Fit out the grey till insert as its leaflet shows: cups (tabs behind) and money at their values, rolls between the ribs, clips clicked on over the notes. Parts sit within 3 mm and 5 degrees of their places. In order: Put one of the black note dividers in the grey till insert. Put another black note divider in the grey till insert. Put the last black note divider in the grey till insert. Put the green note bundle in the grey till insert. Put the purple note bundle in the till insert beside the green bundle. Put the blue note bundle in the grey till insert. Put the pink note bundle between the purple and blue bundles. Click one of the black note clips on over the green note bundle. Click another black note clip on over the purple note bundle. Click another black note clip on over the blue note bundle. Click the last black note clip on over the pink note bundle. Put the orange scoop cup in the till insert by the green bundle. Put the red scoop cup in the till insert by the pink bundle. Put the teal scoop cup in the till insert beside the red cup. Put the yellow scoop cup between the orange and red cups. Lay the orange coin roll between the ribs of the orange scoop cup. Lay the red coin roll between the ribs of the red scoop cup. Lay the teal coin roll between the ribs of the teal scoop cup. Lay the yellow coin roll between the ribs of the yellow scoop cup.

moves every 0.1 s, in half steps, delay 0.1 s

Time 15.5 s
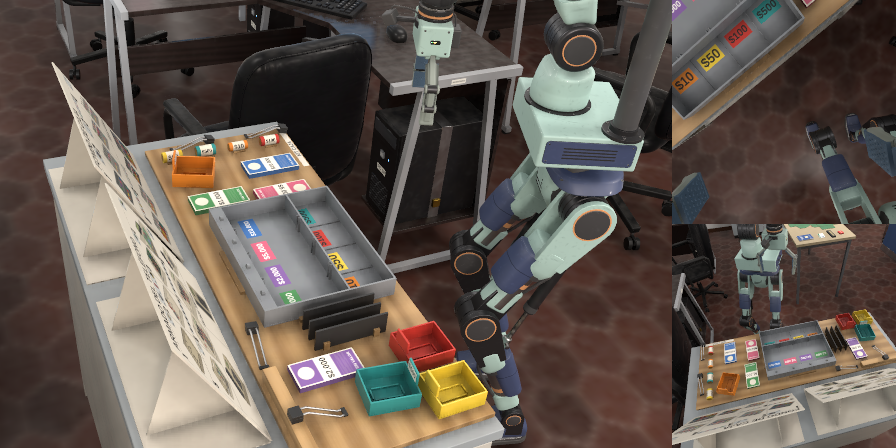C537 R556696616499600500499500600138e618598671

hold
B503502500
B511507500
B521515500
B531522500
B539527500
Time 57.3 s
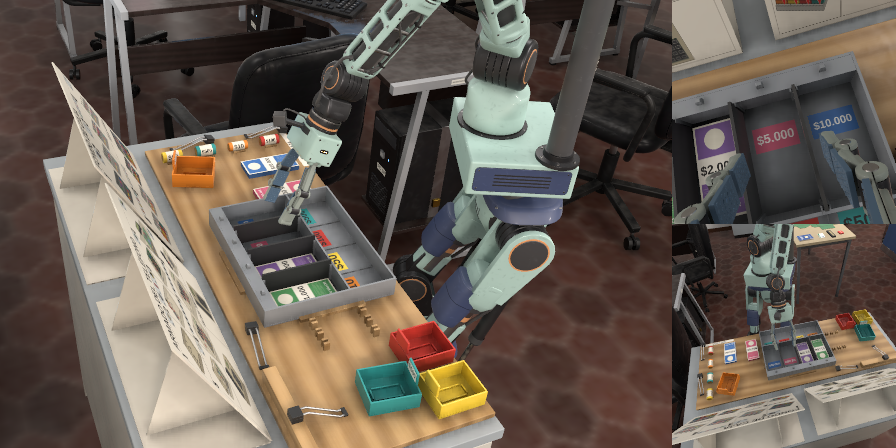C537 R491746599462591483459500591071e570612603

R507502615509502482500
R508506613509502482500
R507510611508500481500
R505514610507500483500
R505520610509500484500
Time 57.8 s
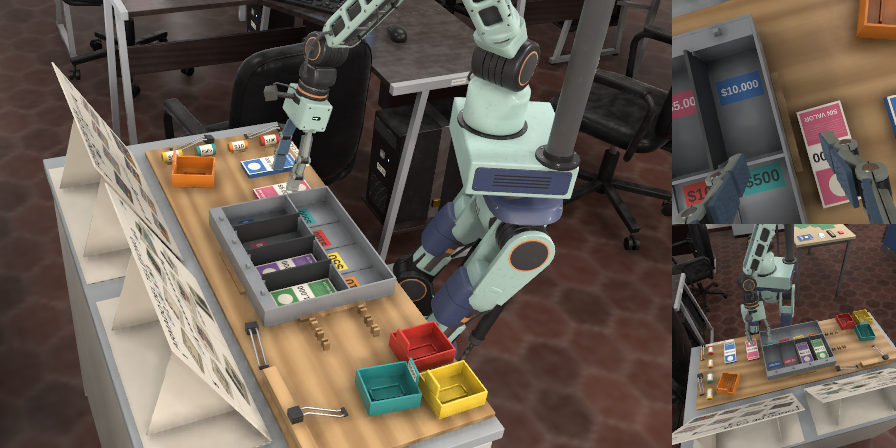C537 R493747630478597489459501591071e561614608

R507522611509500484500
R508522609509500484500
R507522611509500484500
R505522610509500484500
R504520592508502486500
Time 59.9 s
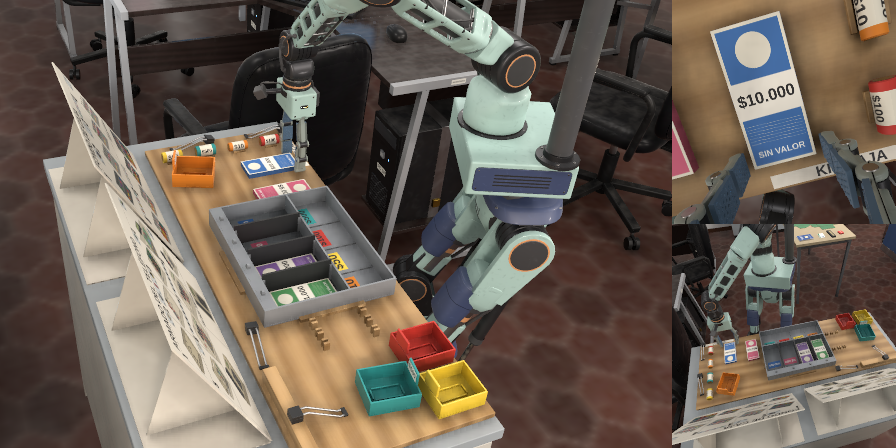C537 R495765673500600500460500592071e531635620

hold
hold
hold
hold
hold
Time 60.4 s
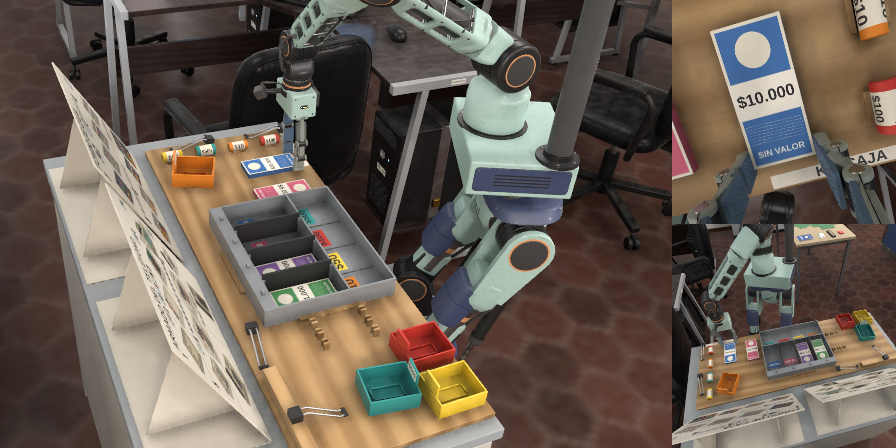C537 R495765673500600500460500592057e531635620

hold
hold
R500484500
R500462500
R500434500
R501412498
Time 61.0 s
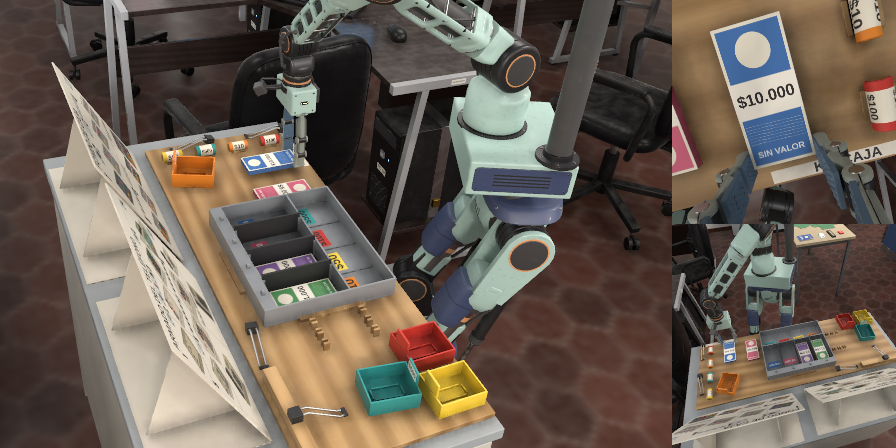C537 R495761673499600500460500592057e533633619

R499404491501500498500
R496406479502500494500
R493432448505500489500
R490464418507500483500
R488484402508498480500
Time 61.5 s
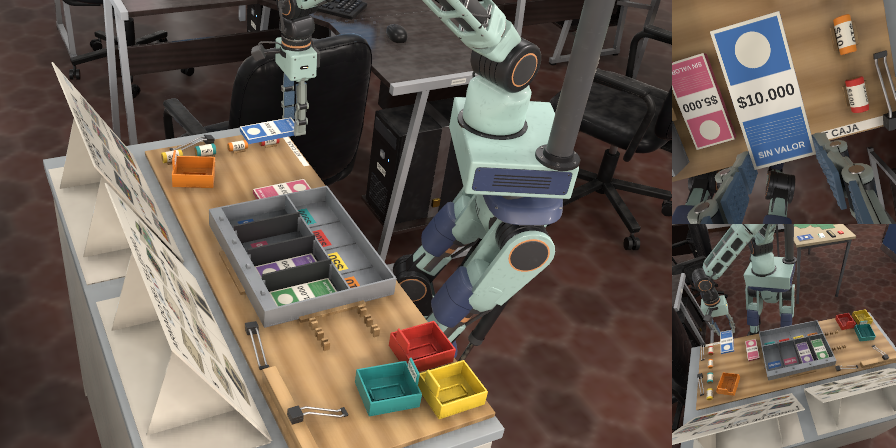C537 R495738668503600501460500592057e545623612

R488494398508498480500
R489500399508500480500
R489500399508500481500e502538458
R489500399506500481500
R490498397506500481500
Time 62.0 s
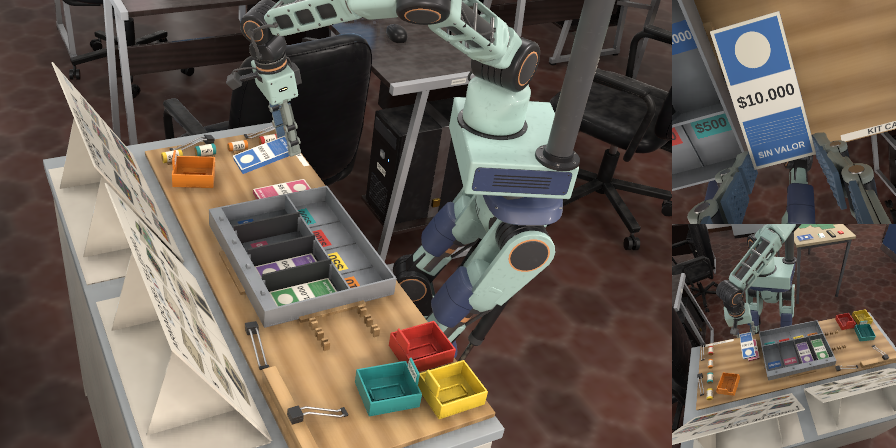C537 R492736640521597511459499591057e548633595

R489500399508500481500
R490504407508500481500
R492508430503502486500
R496512457501502492500
R499508482
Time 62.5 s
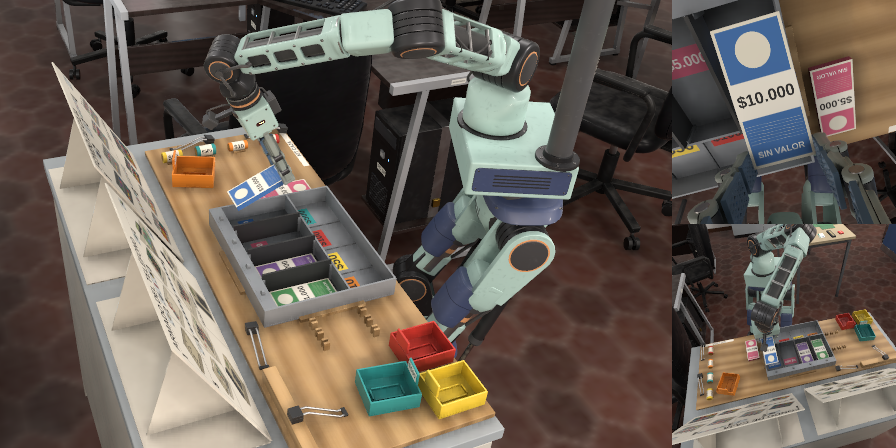C537 R489736615538591518459499591057e545646588

hold
hold
hold
R499512502
R497528501
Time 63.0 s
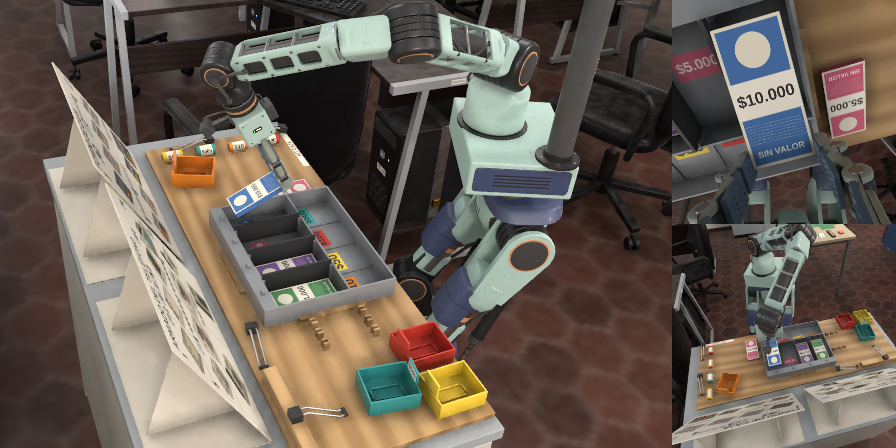C537 R489737613539591517460500592057e544648587

R497542501
R500548500
R500546500
R500538500
R500526500
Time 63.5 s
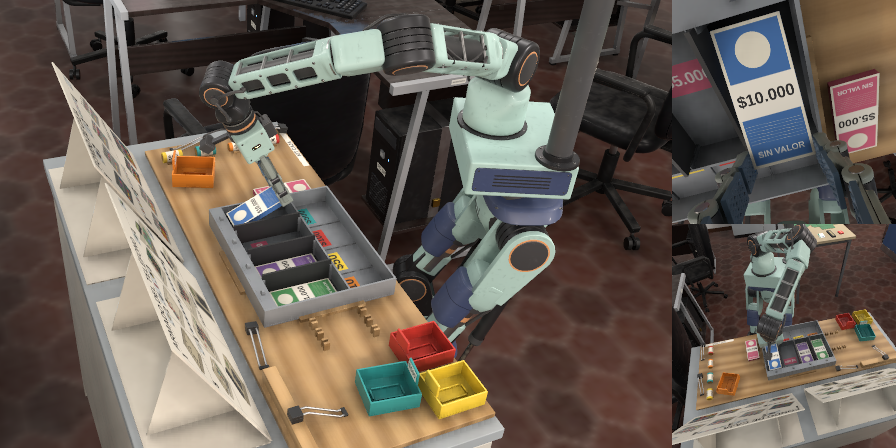C537 R488748613539590517460500592057e542653586

R500512500
R499504502
hold
R500500500
hold
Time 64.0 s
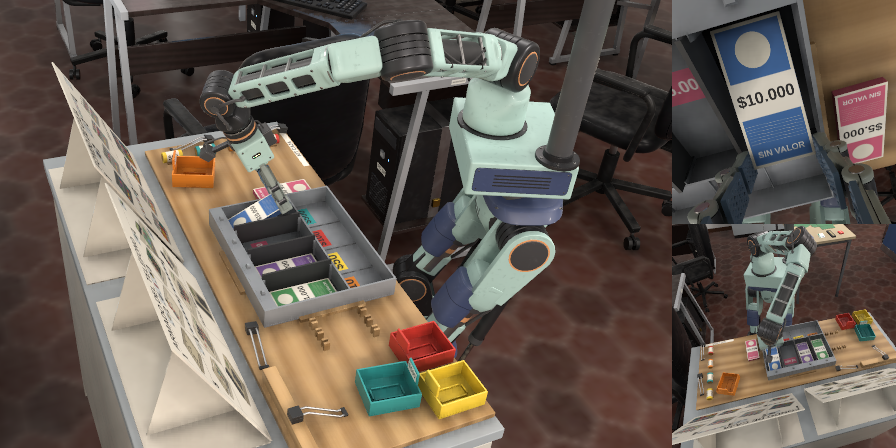C537 R488752613539591517460500591057e541655586

R500500500500500500511
hold
hold
hold
R500498500500502500500
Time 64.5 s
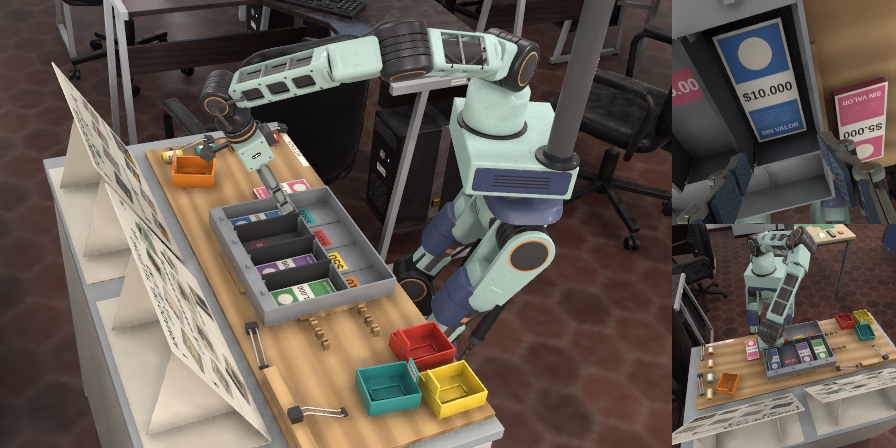C537 R488752613539591517460500591068e541655586

R501488503499508502500
R503478508499520502500
R507476514498538504503
R510482519499554508500
R510490523498562510500
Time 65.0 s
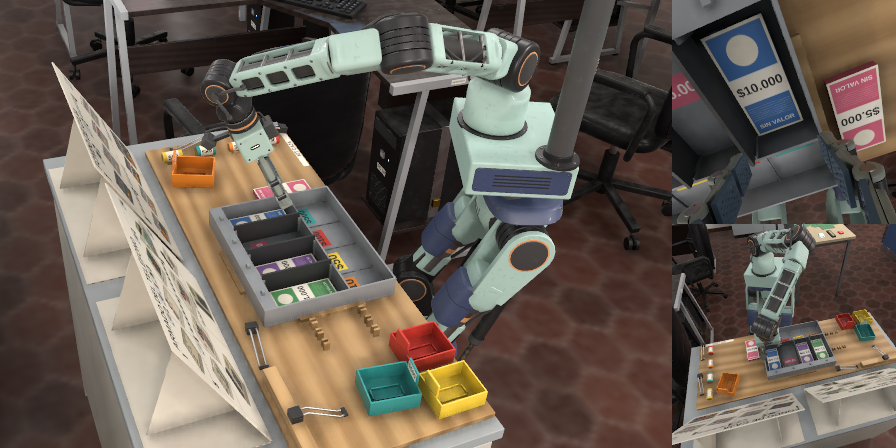C537 R489748615539591511475500597069e541652588

R510496523499566508500e501470518
R510500523501564509500
R510500523503564510500
R511502522503556508500e509496493
R510504519503548503500e509546463
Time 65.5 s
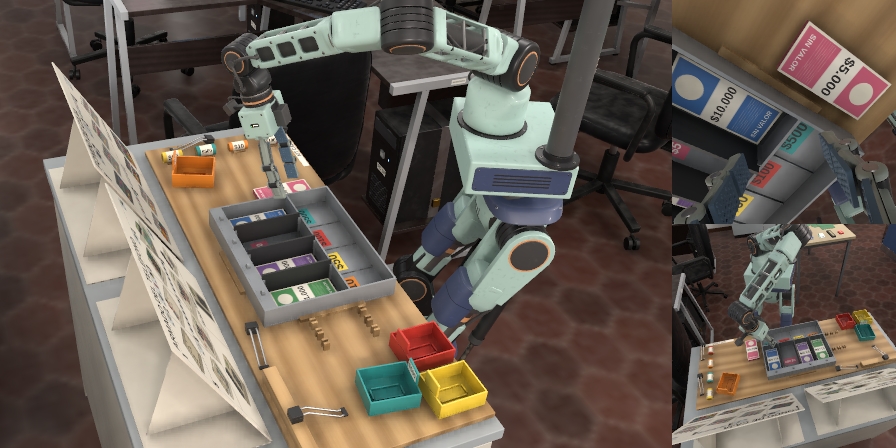C537 R492747621530595489535500594071e542645591

R508506516503544503500e508610432
R504504512503532503500e506640433
R501502509503518503500e501648455
R501502507502512501500e495672474
R503502499e495646496
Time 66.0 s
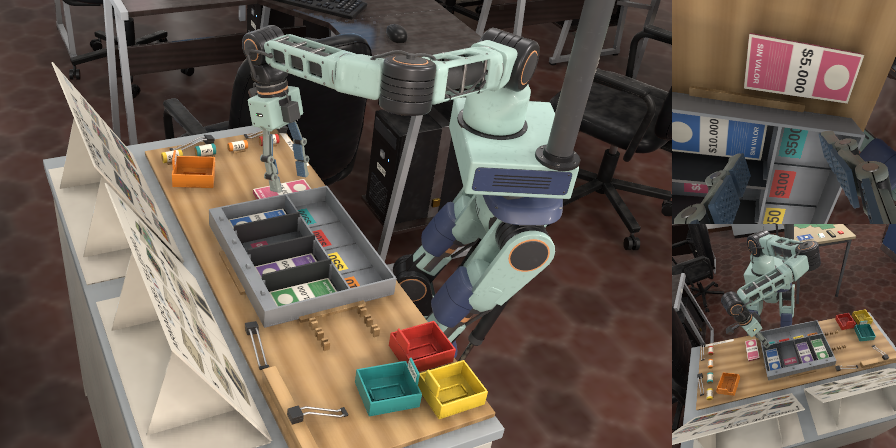C537 R493747625520596482566500575071e544672578

Re496570505
hold
hold
hold
hold
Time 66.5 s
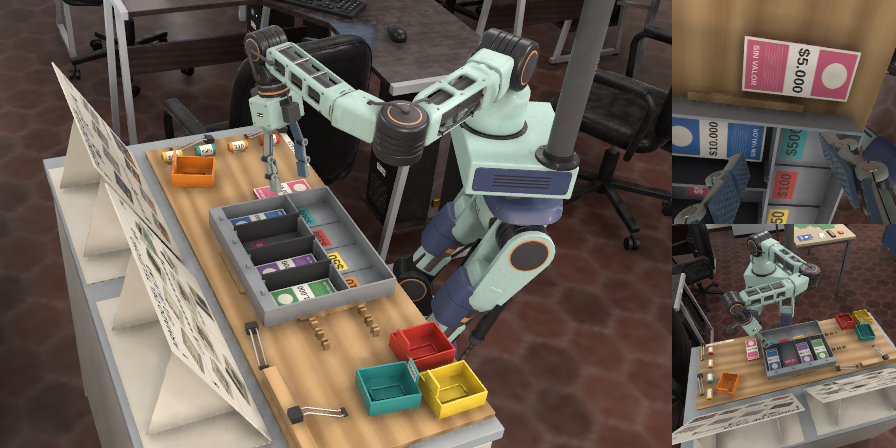C537 R494748625520596482567500574071e543691577

R503484503501496503500e504476495
R507462505503492503500
R512432507505488504500
R513412510504484506500e525370493
R514398512506482507500e536336497
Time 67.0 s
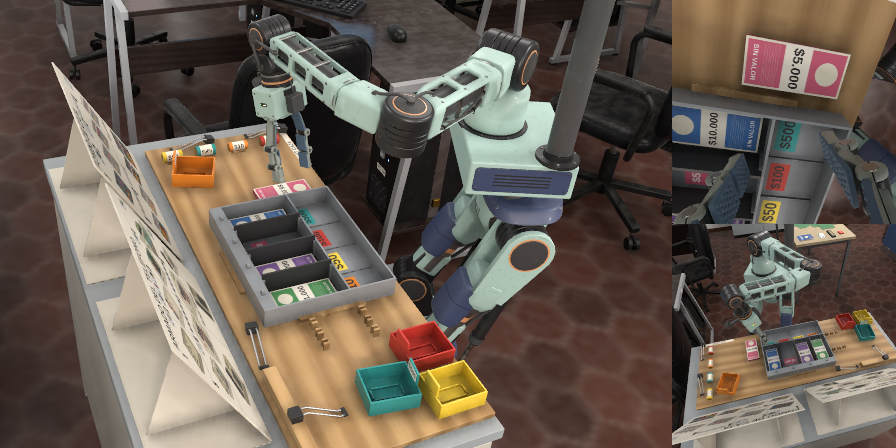C537 R495740626519597484563500577071e545685576

R516400513506482507500e536386502
R511426511507486505500
R507452505503490503500
R503476503
hold
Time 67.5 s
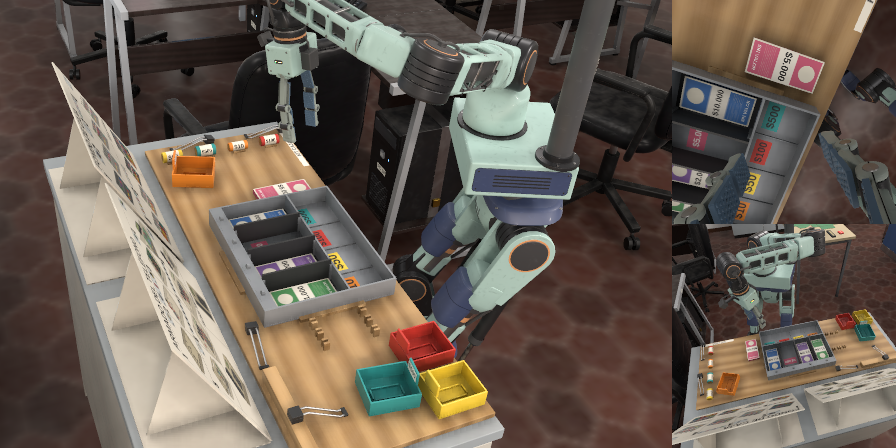C537 R499718629514599490552501585071e552658576

hold
hold
hold
R497502501
R492506503496498505500
R484510507492496510500
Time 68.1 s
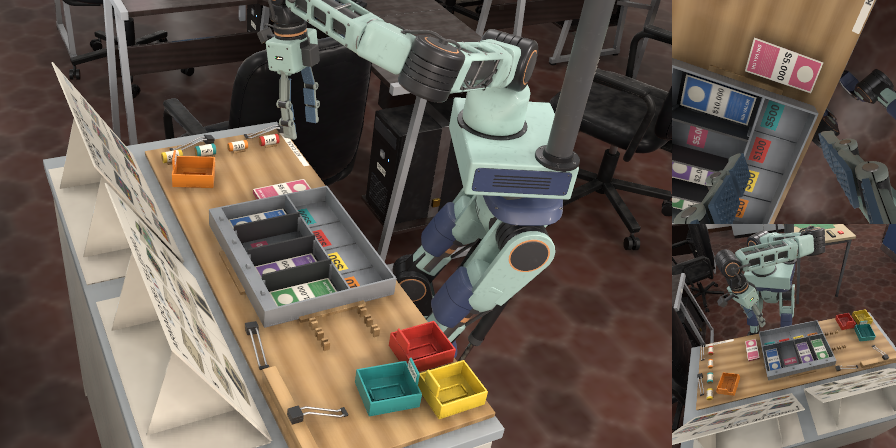C537 R499717629515598491552501586071e552658576

R478512512488496514500e492476514
R470516516485496520500e491464522
R465520518483496526500e491458527
R459520522483496530500e489456532
R455518527484498534500e490448539
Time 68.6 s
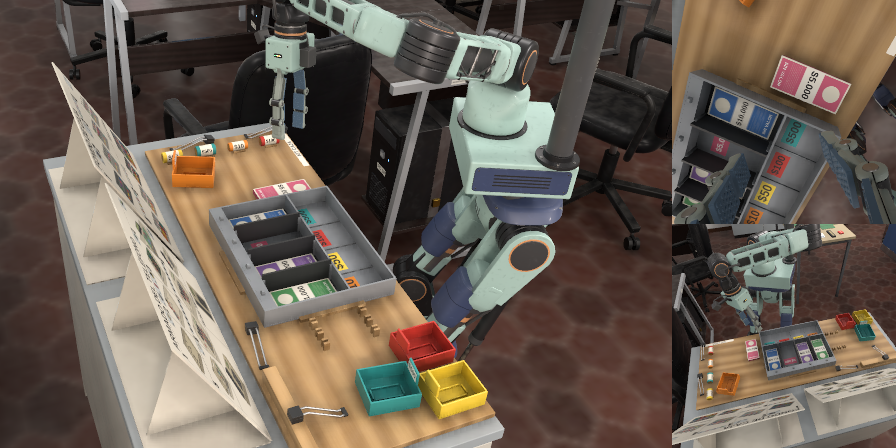C537 R492721633500598479547519586071e550651581

R453518535487502538500e493442545
R453516541490508541500e494438552
R454512548492512542500e499436556
R461508560497518540500e505432562
R471506570503526536500e511430567
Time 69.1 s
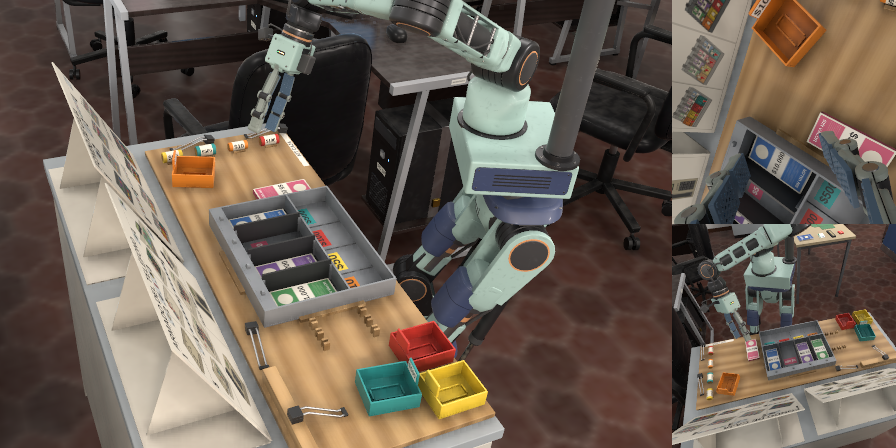C537 R479726643465588468538545581071e547635595

R483504579507534531500e519428570
R497502587508540523500e528430574
R509500594507548514500e537430578
R519498596506554507500e545436575
R525494597504560502500e550440574
